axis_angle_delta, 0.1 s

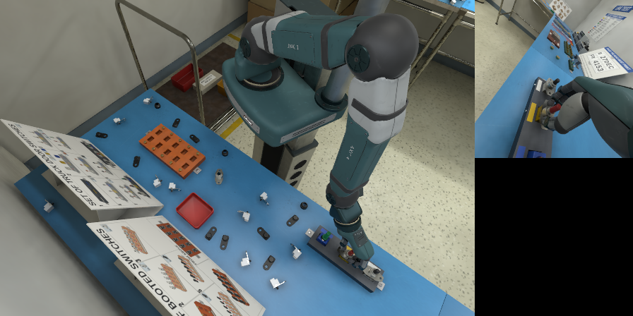R 32 506 58, 3 3 -100, -7 100 3, 23, tips 15 27 124, 23 66 125, 6 65 126. Base. Camera 420 512 870, -27 -46 -85, -88 47 2

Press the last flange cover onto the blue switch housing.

position: 0.0 0.1 2.2; rotation: 0.84 0.44 0.33 0.1; gripper: 2.3; thumb: 0.0 0.0 0.0; index: 0.0 0.0 0.0; middle: 0.0 0.1 0.0
base: 0.0 0.0 0.0
